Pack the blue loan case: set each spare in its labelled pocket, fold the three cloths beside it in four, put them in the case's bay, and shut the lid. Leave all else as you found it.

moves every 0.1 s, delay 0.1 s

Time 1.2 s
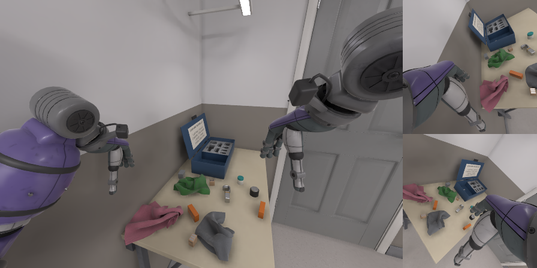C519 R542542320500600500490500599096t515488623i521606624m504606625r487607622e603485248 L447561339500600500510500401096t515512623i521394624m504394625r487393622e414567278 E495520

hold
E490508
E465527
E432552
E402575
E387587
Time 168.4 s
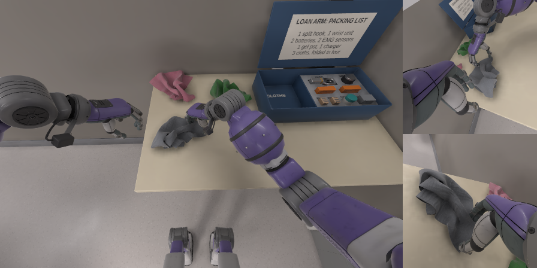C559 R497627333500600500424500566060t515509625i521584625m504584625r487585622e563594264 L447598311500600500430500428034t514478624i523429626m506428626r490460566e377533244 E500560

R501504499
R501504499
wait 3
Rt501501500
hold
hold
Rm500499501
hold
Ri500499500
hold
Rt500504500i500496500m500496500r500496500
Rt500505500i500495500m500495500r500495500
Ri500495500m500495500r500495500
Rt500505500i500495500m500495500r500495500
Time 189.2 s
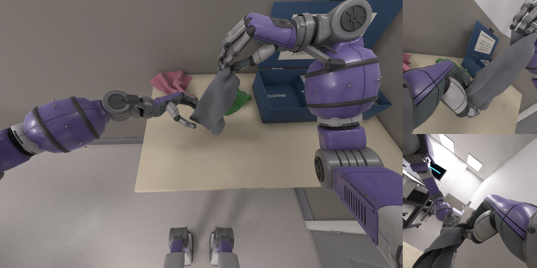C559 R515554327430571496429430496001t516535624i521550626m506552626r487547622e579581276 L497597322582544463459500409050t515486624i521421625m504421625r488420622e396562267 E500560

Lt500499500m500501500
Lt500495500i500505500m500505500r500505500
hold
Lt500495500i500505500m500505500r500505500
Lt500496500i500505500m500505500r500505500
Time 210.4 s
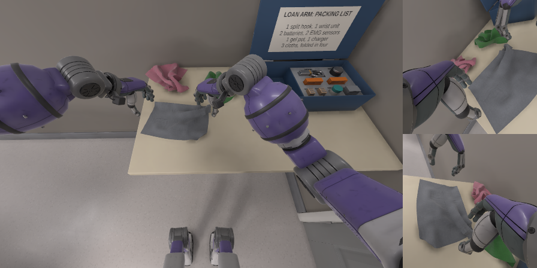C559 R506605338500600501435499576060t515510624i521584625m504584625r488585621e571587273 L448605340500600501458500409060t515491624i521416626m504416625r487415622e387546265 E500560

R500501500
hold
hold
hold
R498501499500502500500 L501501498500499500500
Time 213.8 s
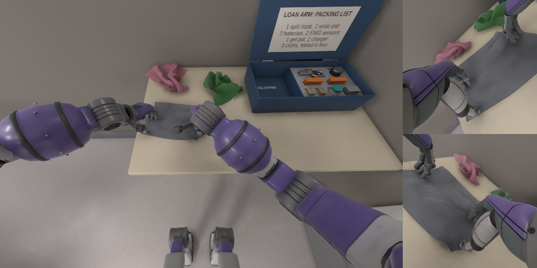C559 R498627332500600500485500599047t515517624i521578625m504580625r488578621e560595264 L450627334500600500475500403049t515484624i521420625m504420625r487420622e390557262 E500560

Rt500497500m500499500r500502500 Lt500502500i500501500m500501500
Lt500501500
Li500499500
hold
R500501500 L500501500
R500502500 L500503500
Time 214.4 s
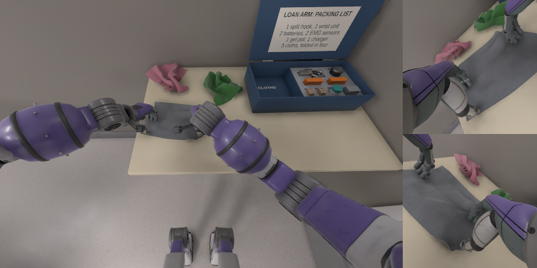C559 R498627333500600500485500599050t515514624i521579625m504579625r488580621e560595264 L450627334500600500475500403050t515486624i521421625m504421625r487420622e390557262 E500560

R500504500 L500504500
R500504500 L500504500
R501505500
Lm500499501
R501504500
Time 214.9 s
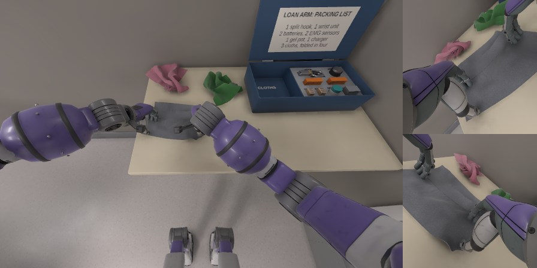C559 R497627333500600500485500599050t515514624i521580625m504579625r488580621e560595264 L450628334500600500475500403050t515486624i521421625m504421625r487420622e390557263 E500560

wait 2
Rt500503500i500497500m500497500r500497500 Lt501496500i500503500m500503500r500503500
Rt500505500i500495500m500495500r500495500 Lt500495500i500505500m500505500r500505500
Lr500505500
R500503500i500496500m500495500r500495500 Lt500495500i500505500m500505500r500505500
Rt500505500i500496500m500495500r500495500 Lt501495500i500505500m500505500r500505500
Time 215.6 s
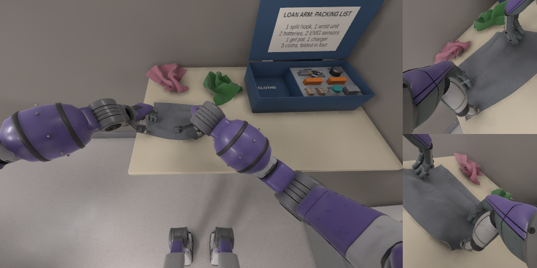C559 R497627333500600499485501599043t515516624i521575625m504574625r488575621e560595264 L450627334500600500475500403042t514483624i521425625m504426625r487425622e390557263 E500560

Ri500496500m500495500r500495500 Li500505500r500505500
Ri500496500m500495500r500495500 Lt501495500i500505500m500504500r500505500
R501504500t500505500i500496500m500495500r500495500 Lt500495500i500505500m500504500r500505500
Ri500496500m500495500r500495500 L500503500t500495500i500505500m500504500r500505500
Rt500505500i500496500m500495500r500495500 Lt500495500i500506500m500504500r500505500
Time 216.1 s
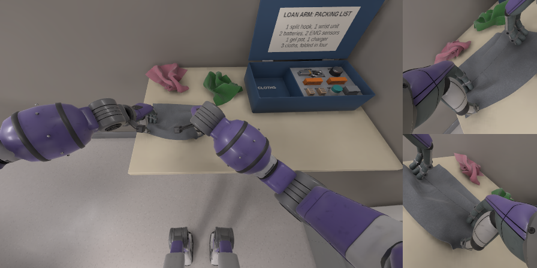C559 R497627333500600500485500599034t515518624i521568625m504566625r488567621e560595264 L450627334500600500475500403031t515479625i521432626m504433625r487433622e390557263 E500560

Rt500506500i500496500m500495500r500495500 Lt500494500i500506500m500504500r500505500
Ri500496500m500495500r500495500 L499504500t500494500i500506500m500504500r500505500
R500503501t500506500i500496500m500495500r500495500 Lt500494500i500506500m500504501r500505500
Rt500506500i500496500m500495500r500495500 Lt501494500i500506500m500504501r500505500
Rt501506500i500496500m500495500r500495500 Lt501494500i500506500m500505500r500505500
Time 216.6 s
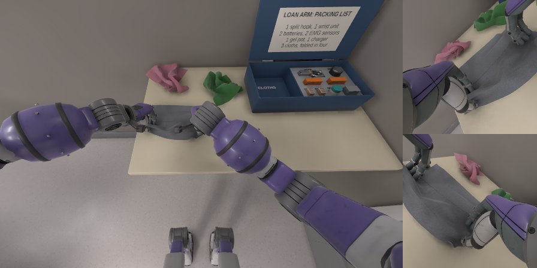C559 R497627333500600500485500599023t514523625i521562625m504559625r488559622e560595264 L450627335500600500475500403017t515472625i521441626m504440626r487441622e390557263 E500560

R501504500t501507500i500496500m500495500r500495500 Lt500494500i500507500m500506500r500506500
Rt501507500i500496500m500495500r500495500 Lt500494500i500507500m500506500r500506500
Rt500507500i500495500m500495500r500495500 L499504499t500493500i500508499m500506500r500506500
R500504501t500507500i500495500m500495500r500495500 Lt500497499i500509497m500506499r500506500
Rt500507500i500495500m500495500r500495500 L499504500m500506500r500505500
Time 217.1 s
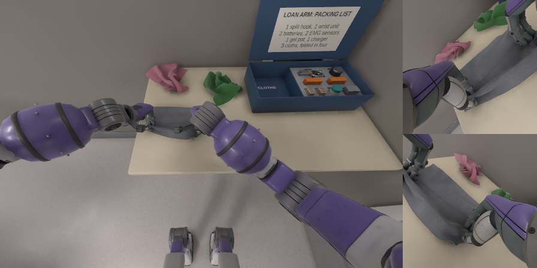C559 R497627333500600500485500599009t515530625i521556625m504551626r488551622e560595264 L450627334500600500475500403005t514469626i521448626m504448626r487450622e390557263 E500560

Rt500508500i500495500m500495500r500496500 Lt501496499i500504499m500504500
R501504500t501508500i500495500r500497500 Lt502482495i499505498m500502498
R501504500t500509499i500495499 Lt503470490i499511495m501504496
R501504500t501507498i500498499 Lt505464484i498517491m501507495
Rt502520494i499491497m500494497 Lt505465485
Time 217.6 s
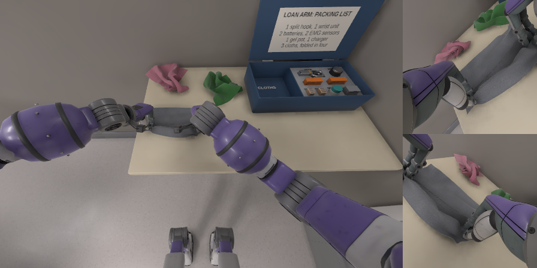C559 R497627333500600500485500599001t515534626i521551626m504549627r488547622e560595264 L450627334500600500475500403000t513466625i518452625m504450625r487453622e390557263 E500560

Rt503530488i498484494m501490495 L499504500
Rt504536483i498480491m501488493
hold
hold
Rt504536483
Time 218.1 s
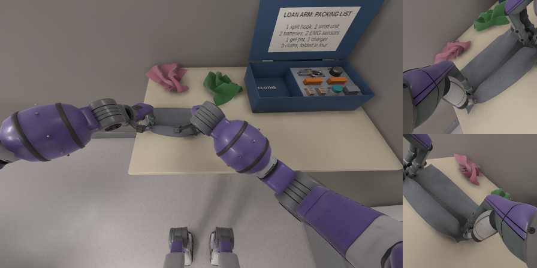C559 R497627333500600500485500599000t515535625i521549625m507549627r488547622e560595264 L450627334500600500475500403000t514464625i521450625m504450625r487452622e390557262 E500560

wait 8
R500505500
hold
R501504499
hold
hold
hold
hold
hold
R500505500
hold
hold
hold
R501502500500500500500 L500501500500500500500
R501499500 L500498500501500500500
R501494501501500501500 L500493502502499500500
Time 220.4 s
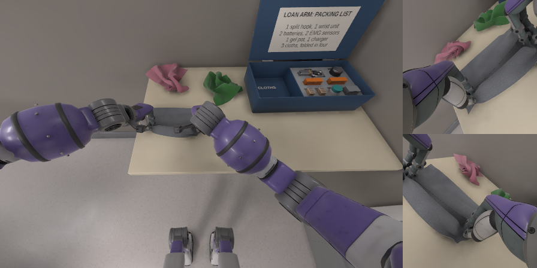C559 R498627333500600500485500599000t515536625i521549625m507550627r488547622e560595264 L450627334500600501475501403000t514464625i521450625m504450625r487452623e390557262 E500560

R501489503502501501500 L500488503502499500500
R500486504503501500500 L500484504502499499500
R500483505503500500500 L500483504503499499500
R501481506505500501500 L500481505505499499500
R501479507506500501500 L500479506506499499500
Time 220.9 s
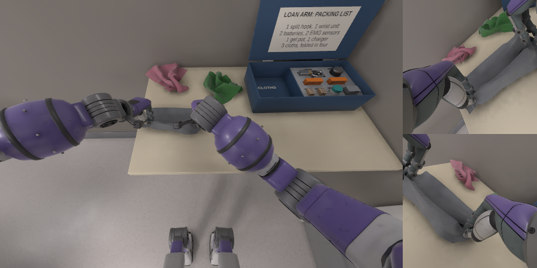C559 R498619335499600506486494599000t515536625i521549625m507550627r488547622e561594265 L450619337501600507477507403000t514464625i521450625m504450625r487452623e389555261 E500560

R501477509507500501500 L500477508507498498500
R501475511508500501500 L500475510508498498500
R502474513509500501500 L501473512509498498500
R502473514509500501500e504494509 L501473513509497498500
R502472515509500501500e504493511 L501473514508497498500
